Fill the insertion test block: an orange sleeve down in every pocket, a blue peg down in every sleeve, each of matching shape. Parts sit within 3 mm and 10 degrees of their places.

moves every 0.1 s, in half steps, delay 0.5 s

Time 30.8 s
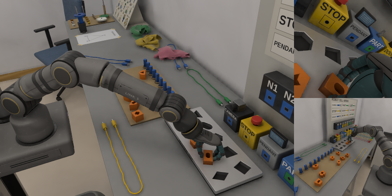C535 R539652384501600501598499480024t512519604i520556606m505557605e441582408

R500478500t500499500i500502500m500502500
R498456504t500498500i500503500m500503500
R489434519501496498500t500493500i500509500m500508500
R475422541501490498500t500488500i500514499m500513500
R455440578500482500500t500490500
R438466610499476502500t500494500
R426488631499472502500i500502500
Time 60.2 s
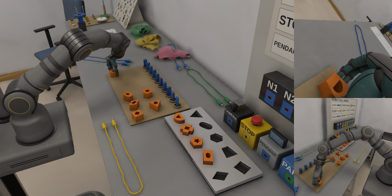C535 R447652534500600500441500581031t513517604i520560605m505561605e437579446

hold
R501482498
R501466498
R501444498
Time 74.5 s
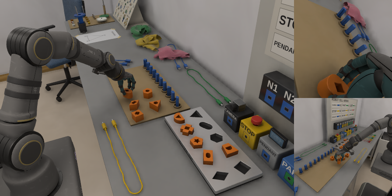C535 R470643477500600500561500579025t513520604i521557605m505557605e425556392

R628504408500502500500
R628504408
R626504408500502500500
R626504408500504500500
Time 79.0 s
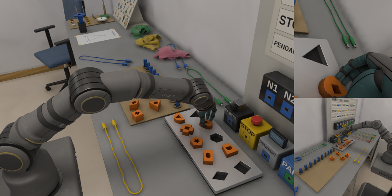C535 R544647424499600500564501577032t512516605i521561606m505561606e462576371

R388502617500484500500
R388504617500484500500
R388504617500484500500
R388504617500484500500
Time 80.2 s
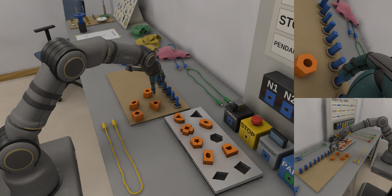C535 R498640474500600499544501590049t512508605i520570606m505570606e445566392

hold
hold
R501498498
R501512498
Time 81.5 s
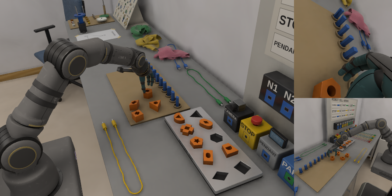C535 R491649482500600499541501591049t512508605i520570606m505570606e445569397

Rt501503500i500498500m500497500
Rt501505500i500496500m500494500
Ri500496500
Rt500505500i500495500m500494500
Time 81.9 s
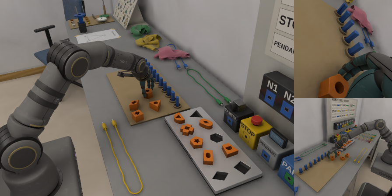C535 R491652482500600499541501591049t512508605i520570606m505570606e446570397

Rt500504500i500495500m500494500
Rt500504500i500494500m500497500
Rt500499500i500494500m500500499
Rt500505499i500497499m500496498
Rt501514497i499494498m500492497
Rt502523495i499492498m500489497
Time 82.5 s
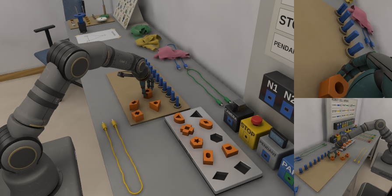C535 R491652482500600499541501591039t513513605i520565606m505564606e446570397

Rt502524494i499490498m500489497
Ri499489498m500488497
hold
Rt501522495
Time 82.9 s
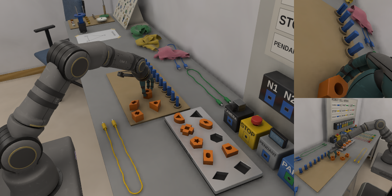C535 R491652482500600499541501591037t513512605i520562606m505562605e446570397

hold
hold
R501474498
R502446496
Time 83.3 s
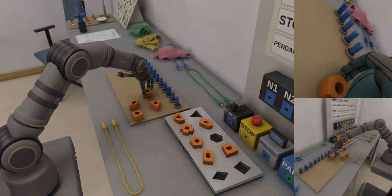C535 R491652482500600499541501591034t513515604i520562605m506561605e446570397

R511412485501506498500
R524396469501514498500
R550418437500530500500
R574454407500546500500
R590486386500556500500
R596498378500560500500
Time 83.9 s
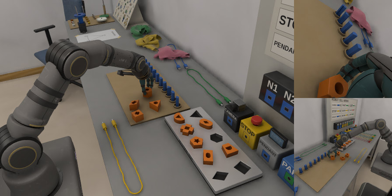C535 R491647482500600500541500591034t513514604i520562605m506561605e444567395

R600502375500562500500
R600502375500562500500
R600504375498562499500
R600504375498562499500
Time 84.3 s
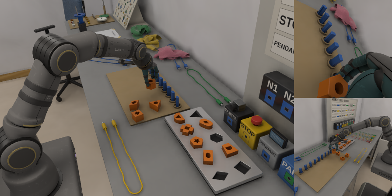C535 R499635471500600500557500582034t513514604i520562605m506561605e440562390

R600504375499562497500
R600504375499562497500
R598504374499562497500
R597504376498562499500
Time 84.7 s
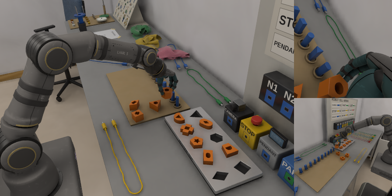C535 R516635451500600500582500558034t513514604i520562605m506561605e439560387

R596510378498562499500
R589518388498556499500
R566536418498540499500
R539548452498524499500
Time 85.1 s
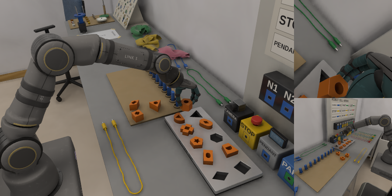C535 R532636430500600500597500525034t513514604i520562605m506561605e442562388

R514542480
hold
hold
R500502500501500498500
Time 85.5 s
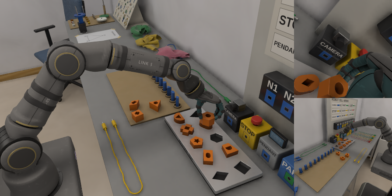C535 R548638411500600499600500491034t513514604i520562605m506561605e450569390

hold
hold
R501498498
R501500498
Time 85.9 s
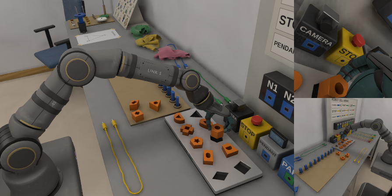C535 R551644407500600498599500484034t513514604i520562605m506561605e452572391

R503504499499500502500
R502510501
R502512501
R500514500499498502500
R500514500
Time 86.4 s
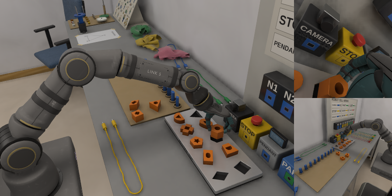C535 R551645407501600498599499484034t513514604i520562605m506561605e452572391

R500514500
R500514500
R500514500
R501514498
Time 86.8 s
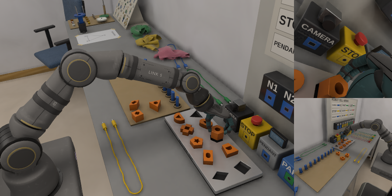C535 R551647407500600498599500485034t513514604i520562605m506561605e453573392

R501514498
R501514498
R500510500
R500506500
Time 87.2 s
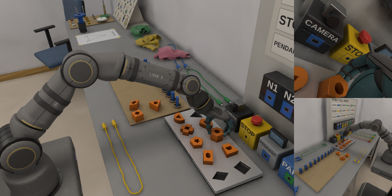C535 R551649407499600498599500485034t513514604i520561605m506561605e453574392

hold
hold
Rt501517497i500492499m499491497
R501498498t500506499i500497499m500497499
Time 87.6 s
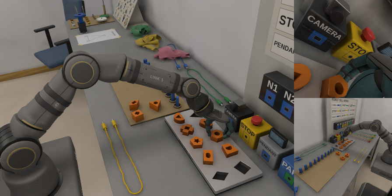C535 R551651407499600498599500485034t513514604i520561605m506561605e454575392

R501496498t500499500i500501500m500501500
R501492498t500499500
R500476500t500499500i500502500m500502500
R497458501t500498500i500503500m500502500
R483436512500502500500t500497500i500504500m500505500
R463424527t500498500
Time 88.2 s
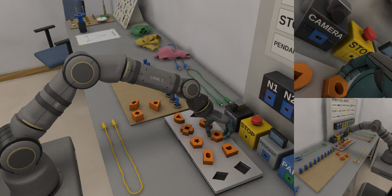C535 R551652407499600498599500485036t513513605i520562605m506562605e454575393

R429440550500504500500t500499500
R402468571500506500500t500501500
R382490585500508500500
R374500591500508500500
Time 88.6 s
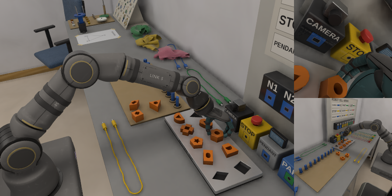C535 R551647407499600498599500485041t513511605i520565605m506564606e452573392

R372502592502508501500
R371504593502508501500
R371504593501508503500
R371504593499508502500
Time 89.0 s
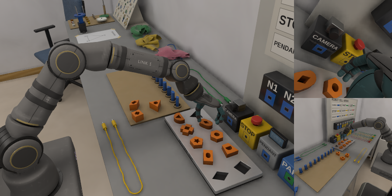C535 R539639416500600498599500483045t513510605i520567605m506568606e441565395

R374502592500508500500e445494513
R375504591500508500500
R375502591502508501500
R380502589502508501500
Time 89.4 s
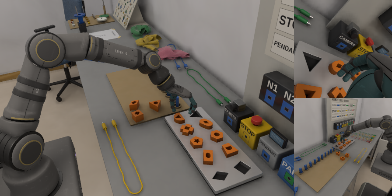C535 R518639432500600499598500478044t513511605i520567605m506568606e427561400

R398502575
R420502555500504500500
R451502532
R477500516
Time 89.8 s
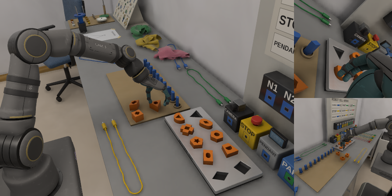C535 R497640447500600499597500474044t513511605i520567605m506568606e418561402

hold
hold
hold
hold
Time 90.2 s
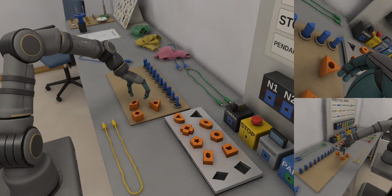C535 R480640459500600500596500471044t513511605i520567605m506568606e413562405

R498524499502498501500
R494550499502494501500
R492564498
R494562499
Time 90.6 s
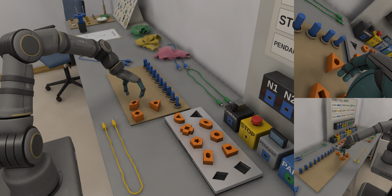C535 R478640461500600500596500470044t513511605i520567605m506568606e413562405

R498542499
hold
hold
hold
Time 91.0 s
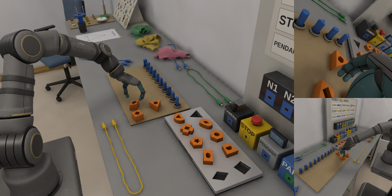C535 R477646461500600500596500473044t513511605i520567605m506568606e413564407

R501500498
hold
Rt500505500i500495500m500494500
hold
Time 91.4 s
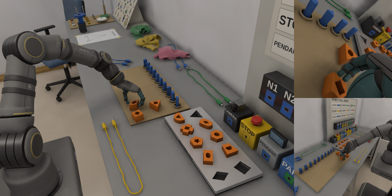C535 R477652461500600500596500473044t513511605i520567605m506568606e413565409

Rt500505500i500495500
Rt500505500i500494500m500494500
Ri500495500m500494500
Rt499504500i500494500m500494500
Rt499505500i500494500m500494500
Rt499500500i500494500m500499500
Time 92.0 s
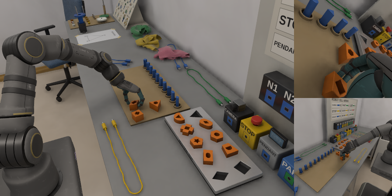C535 R477652461500600500596500473035t513515605i520562605m506563606e413565409

Rt501506499i499498499m500497499
Rt502515496i499495498m499494497
Rt503523493i498492497m499490496
Rt502523493i499490497m499490496
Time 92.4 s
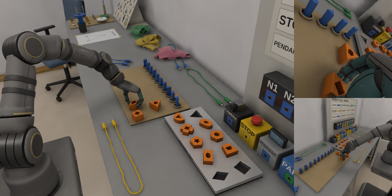C535 R477652461500600500596500473026t513518605i520557606m506557606e413565409

Ri499488496m500489495
hold
hold
R501472498t502522493i498489497m499489496
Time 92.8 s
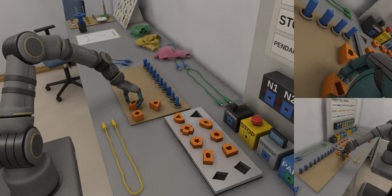C535 R477652461500600500596500473024t513520604i520556605m505556605e413565409

R504442495
R513408482
R527396462500502500500
R552422428500508500500
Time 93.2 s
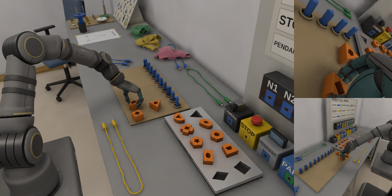C535 R477652461500600500596500473023t513520604i521555605m506556605e413565409

R576458397500512500500
R591488375500514500500
R597498367500514500500
R599502363500514500500
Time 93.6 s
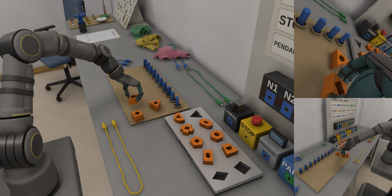C535 R478640459500600500596500473023t513520604i520556605m506556605e413561403

R599502363500514500500
R599504363498514499500
R598504365498514499500
R598504365498514499500
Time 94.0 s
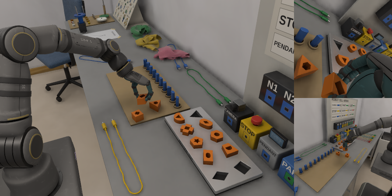C535 R492635441500600501594500466023t513520604i520556605m506556605e416556395

R598502365501514498500
R598502365501514498500
R597502362501514498500
R598502365499514497500
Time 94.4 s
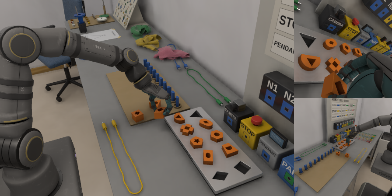C535 R508636418500600500591500459023t513520604i520556605m506556605e422555391

R598504365499514497500
R594508368498514499500
R589516374500512500500
R566536408501510498500
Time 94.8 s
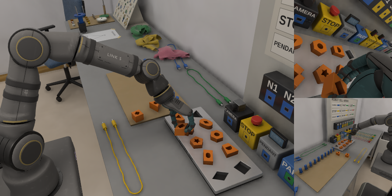C535 R524636396500600500588500452023t513520604i520556605m506556605e430557389

R539550446
R518544477
hold
hold
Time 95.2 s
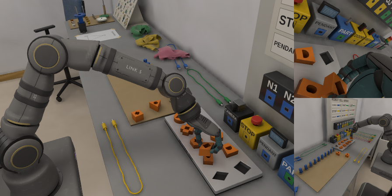C535 R540637374500600500583500445023t513520604i520556605m506556605e443562386

hold
hold
R500500500
R500504500
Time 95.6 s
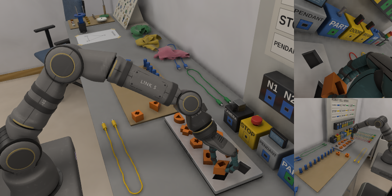C535 R545644367501600500582499443023t513520604i520556605m506556605e449566385

R499508502500502500500
R499512502500504500500
R499512502498506499500
R500512500
R500512500
R501514498500502500500
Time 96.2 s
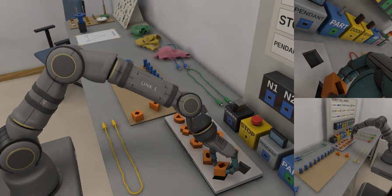C535 R545645367501600500582499443023t513520604i520556605m506556605e450567385

R500514500
R500512500
R500512500
R500514500
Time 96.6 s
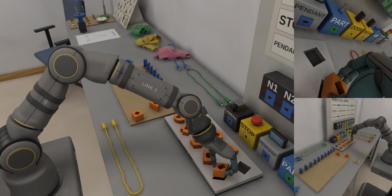C535 R545647368502600499580498441023t513520604i520556605m506556605e450568387

R500516500
R500514500
R500512500
hold
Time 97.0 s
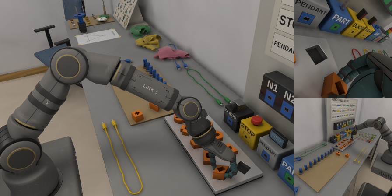C535 R545649368502600499580498440023t513520604i520556605m506556605e451569388

R500504500
hold
hold
Rt500511497i499494498m500494498
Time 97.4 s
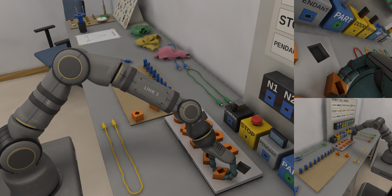C535 R545651368502600499580498440023t513520604i520556605m506556605e452570388

R500500500t500499500i500499500m500499500
R500498500i500501500m500501500
R500494500t500499500i500502500m500502500
R500478500t500499500i500502500m500502500
R499458502t500498500i500503500m500502500
R493432514500494500500t500492500i500508500m500508500
R481422535500484500500t500488500i500513500m500513500
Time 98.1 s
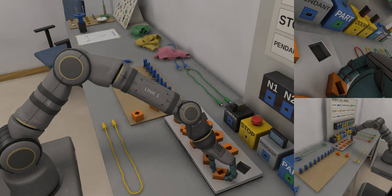C535 R545652368502600499580498440026t513518604i520557606m506557606e452570388

R463438573499466502500t500490500
R447466606499452502500
R436490629501442503500t500498500
R433500636501438503500
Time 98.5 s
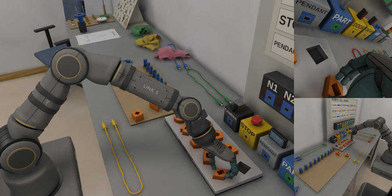C535 R545646368502600500580498441033t513516604i520561606m506561606e450568387

R431502640501436503500
R431502640502436501500
R431502640500436500500
R431502640500436500500
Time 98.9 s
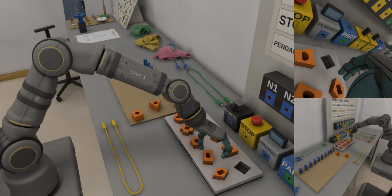C535 R537639383501600499592498461053t513506604i520572606m506572606e440560386

R430502642499436502500
R431502640501438503500
R431502640501438503500
R432502638501438503500
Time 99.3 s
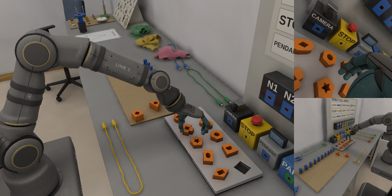C535 R526639406501600500600499496053t513506604i520572606m506572606e433556385

R432504638501438503500
R435502631502440501500
R445502611502448501500
R457500586502460501500
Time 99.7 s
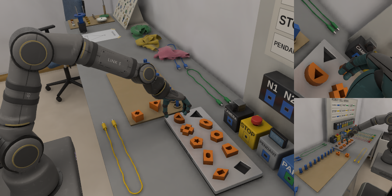C535 R514640430501600499595500532053t513506604i520572606m506572606e431555384

R475500552502476501500
R488500525
hold
hold
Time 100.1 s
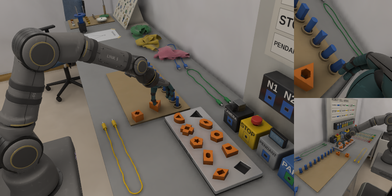C535 R503640452500600499578500562053t513506604i520572606m506572606e433557387

hold
hold
R501524498
R504550497
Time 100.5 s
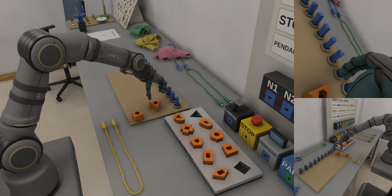C535 R500640459500600500571500570053t513506604i520572606m506572606e435558388

R504564497
R503560499
R501542498
hold
hold
